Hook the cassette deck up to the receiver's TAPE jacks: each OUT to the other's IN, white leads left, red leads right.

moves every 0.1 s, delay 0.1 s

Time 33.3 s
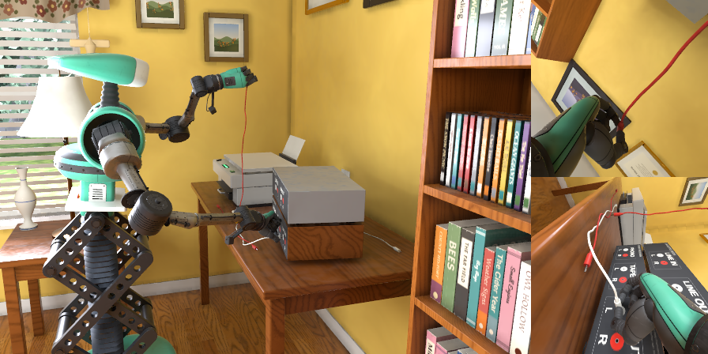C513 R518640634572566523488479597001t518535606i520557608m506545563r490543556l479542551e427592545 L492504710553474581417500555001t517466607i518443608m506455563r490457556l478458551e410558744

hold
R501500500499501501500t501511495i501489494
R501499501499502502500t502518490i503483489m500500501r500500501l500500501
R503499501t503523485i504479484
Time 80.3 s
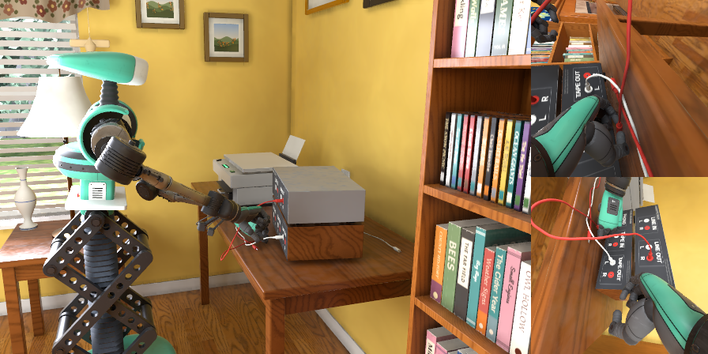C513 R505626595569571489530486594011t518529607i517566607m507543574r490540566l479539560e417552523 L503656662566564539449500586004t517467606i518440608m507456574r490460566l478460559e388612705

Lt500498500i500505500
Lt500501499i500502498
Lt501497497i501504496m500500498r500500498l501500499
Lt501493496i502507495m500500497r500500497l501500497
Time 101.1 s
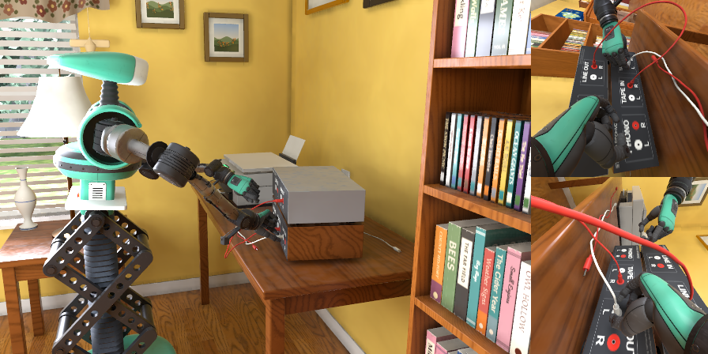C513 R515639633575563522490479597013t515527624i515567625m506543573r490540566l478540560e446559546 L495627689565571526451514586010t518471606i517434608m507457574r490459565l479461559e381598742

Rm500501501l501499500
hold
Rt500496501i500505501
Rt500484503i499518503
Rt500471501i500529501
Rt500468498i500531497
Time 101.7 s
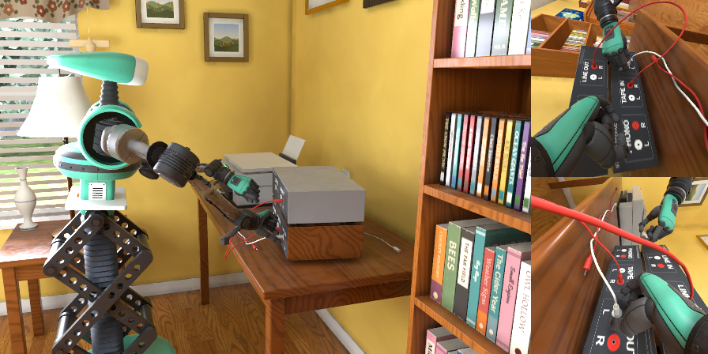C513 R515639633575563522490479597039t515511627i514586628m506544574r490540566l479539559e446559546 L495627689565571526451514586010t518471606i517434608m507457574r490459565l479461559e381598742

Rt500476497i501520496
hold
hold
hold
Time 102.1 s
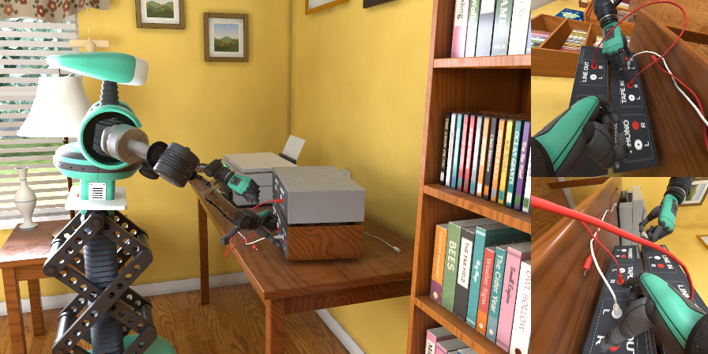C513 R515639633575563522490479597072t515488623i515605624m506544574r490540566l479539559e446559546 L495627689565571526451514586010t518471606i517434608m507457574r490459565l479461559e381598742

hold
hold
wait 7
Rt500508502i500498501
Rt500514502i500492502
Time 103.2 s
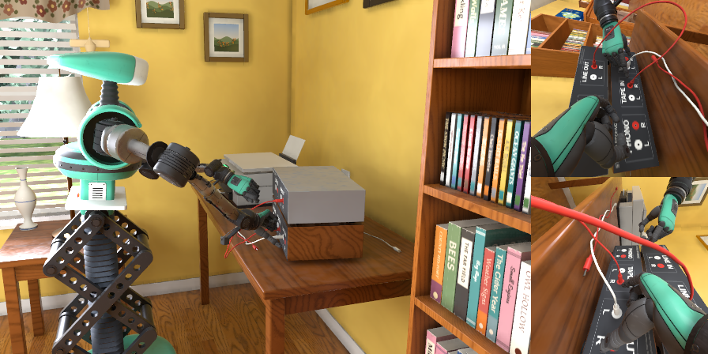C513 R515639633575563522490479597068t515492624i515604624m506544574r490540566l479539559e446559546 L495627689565571526451514586010t518471606i517434608m507457574r490459565l479461559e381598742

Rt500516501i500489501
Rt500512500i500489500
Rt500510500i500493499
Rt500512500i500491500
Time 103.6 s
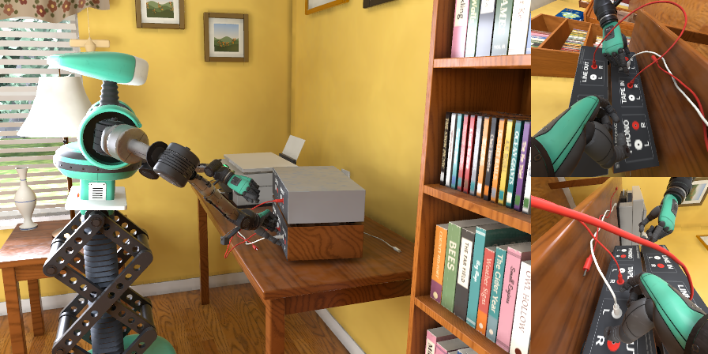C513 R515639633575563522490479597044t515509625i515590625m506544574r490540566l479539559e446559546 L495627689565571526451514586010t518471606i517434608m507457574r490459565l479461559e381598742

Rt500513500i500488500
Rt500511500i500488500
Rt500509500i500489500
Rt500508500i500488500
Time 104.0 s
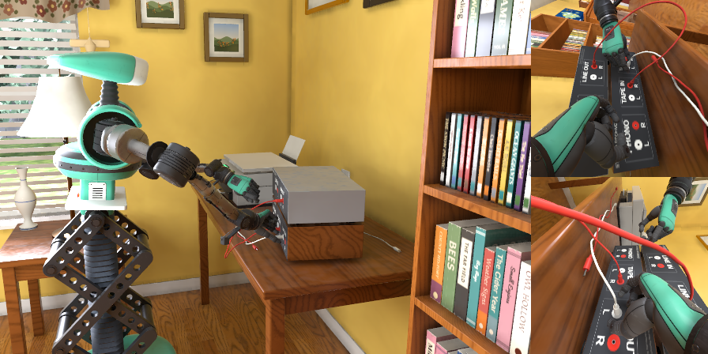C513 R515639633575563522490479597024t515521625i515577626m506544574r490540566l479539559e446559546 L495627689565571526451514586010t518471606i517434608m507457574r490459565l479461559e381598742

Rt500501499i500496499
Rt502516496i502482496m500500498r500500498l500501499
Rt501503500i500496500m500499500r500501500l500501500
Rt501510498i501489498m500500499r500500499l500500499
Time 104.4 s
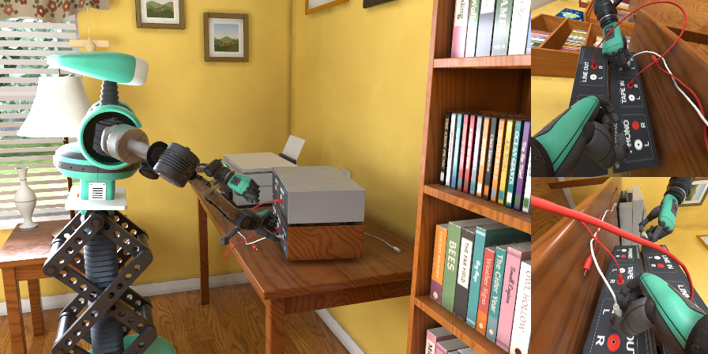C513 R515639633575563522490479597006t516532623i516562624m506544573r490540565l479540559e446559546 L495627689565571526451514586010t518471606i517434608m507457574r490459565l479461559e381598742

Rt502522492i503479492m500500497r500500497l500500498
Rt503529488i505472488m500500497r500500497
R500499501t499491502i498510503m500500502r500500502l500500501
Rt499489503i498513504m500500502r500500502
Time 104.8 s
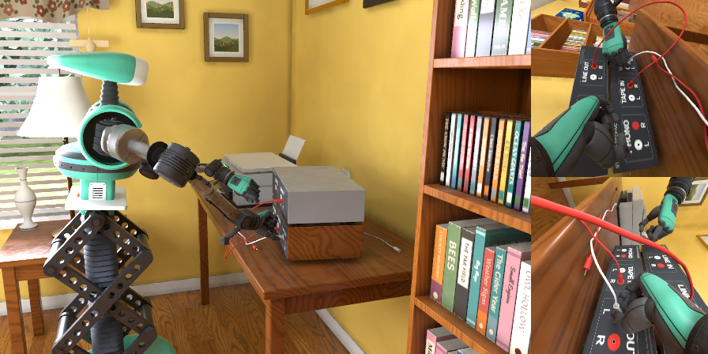C513 R515639633575563522490479597000t516535623i516557623m506543571r490540564l479539557e446559546 L495627689565571526451514586010t518471606i517434608m507457574r490459565l479461559e381598742

Rt499488503i498514503m500500502r500500502
Rt499495501i499505501m500500501r500500501
Rt500501499i500499499
Rt500503499
hold
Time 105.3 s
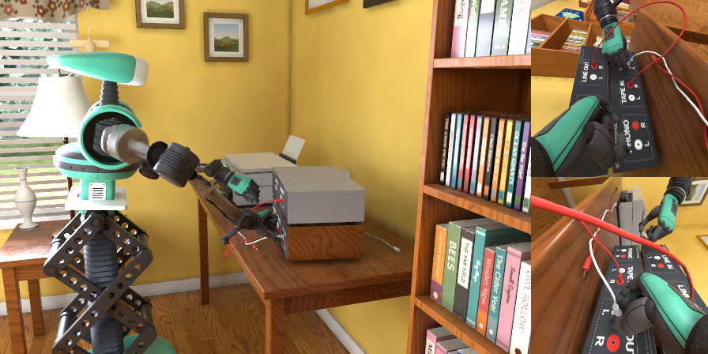C513 R515639634575563522490479597013t515527624i515567625m506543574r490540566l478539559e446559546 L495627689565571526451514586010t518471606i517434608m507457574r490459565l479461559e381598742

Ri500499500
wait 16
Rt500505500i500495500
hold
Ri500495500
Rt500504500i501494500
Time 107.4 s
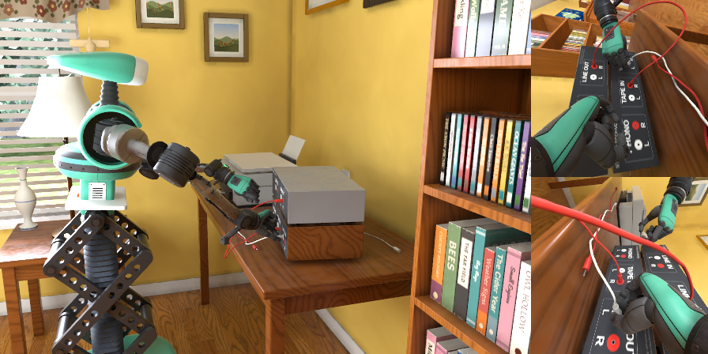C513 R515639634575563522490479597007t515531624i515562626m506543574r490540566l478539559e446559546 L495627689565571526451514586010t518471606i517434608m507457574r490459565l479461559e381598742

Rt500504500i501495500
Rt500499500i501494500
Ri500494500
Rt501509498i501493498
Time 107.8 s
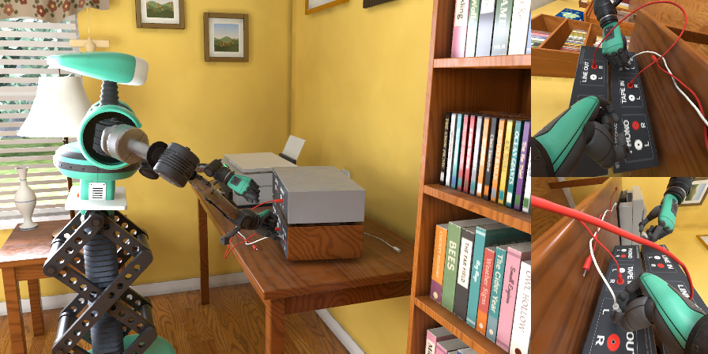C513 R515638634575563522490479597004t515531625i516556626m506543574r490540566l478539559e446559546 L495627689565571526451514586010t518471606i517434608m507457574r490459565l479461559e381598742

Rt503526491i504478489m500500498r500500498l501500498
Rt505539481i508466478m500500497r500500497
Rt505541477i508463474m500500497r500500497l501500497
Rt506541478i508462475m500500497r500500497
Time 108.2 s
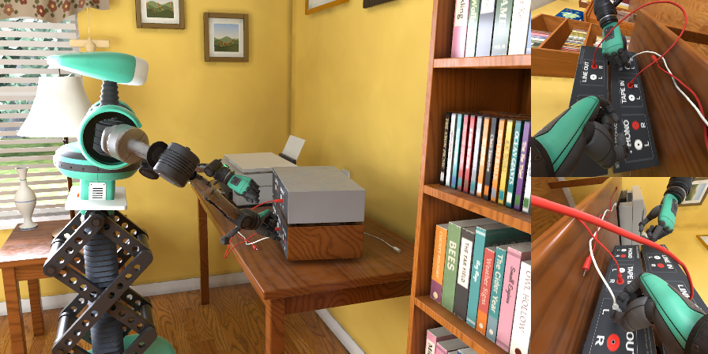C513 R515639633575563522490479597000t515535624i516554625m506544571r490540563l479539557e446559546 L495627689565571526451514586010t518471606i517434608m507457574r490459565l479461559e381598742

Rm500500497r500500497l500500498
Rm500500497r500500497l500500498
Rm500500497r500500497l500501498
hold
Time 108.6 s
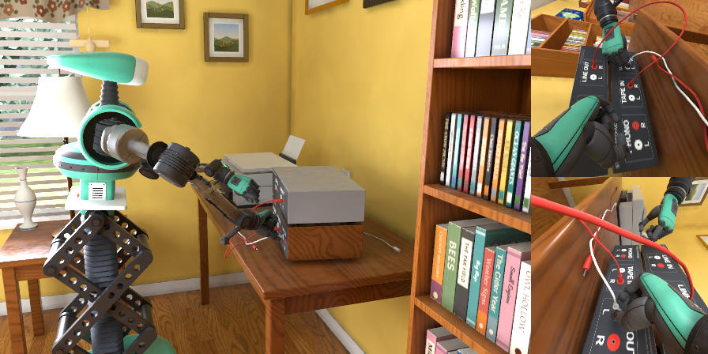C513 R515639633575563522490479597000t515535624i516555625m507544567r490540560l479540554e446559546 L495627689565571526451514586010t518471606i517434608m507457574r490459565l479461559e381598742

Rm500500497r500501497l500501498
hold
R500499500
R502499500m500501498r499501499l500501499
R504500499
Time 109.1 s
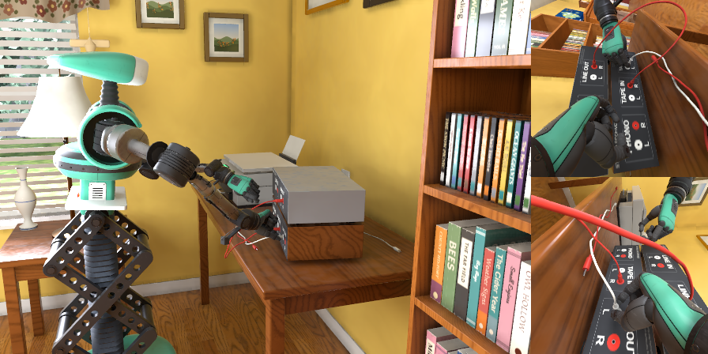C513 R515639633575563522489479597000t515535624i516555625m507544564r490541557l478541552e446559546 L495627689565571526451514586010t518471606i517434608m507457574r490459565l479461559e381598742

R505500499
R507500499t506540478r500502499l500500499
R509500499
R511500499
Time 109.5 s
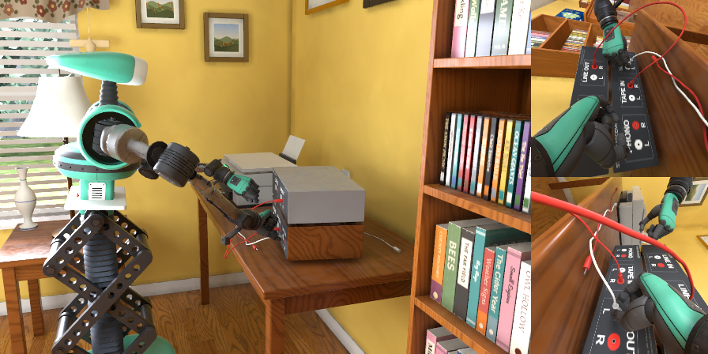C513 R516639633575563522489479597000t516536624i516555625m507545563r490543556l478542551e447559546 L494627689566571526451514586010t518471606i517434608m507457574r490459565l479461559e381598742

R512500500
R513500500
hold
R511500500
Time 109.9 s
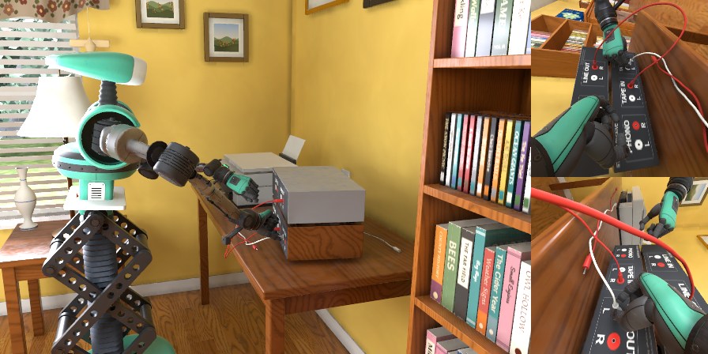C513 R516639633574563522489479597000t516536624i517555625m507545563r490543556l478542551e447559547 L494627689566571526451514586010t518471606i517434608m507457574r490459565l479461559e381598742

R509500500
R505500501
R502499501
R500499502
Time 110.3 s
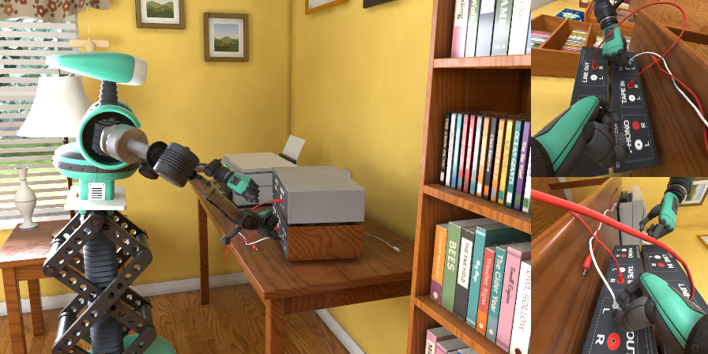C513 R516639633575563522489479597000t516536624i517555625m507545563r490543556l478542551e447559546 L495627689565571526451514586010t518471606i517434608m507457574r490459565l479461559e381598742

hold
hold
hold
Rt504533484i507465479
Rt502521492i503484493m500500501
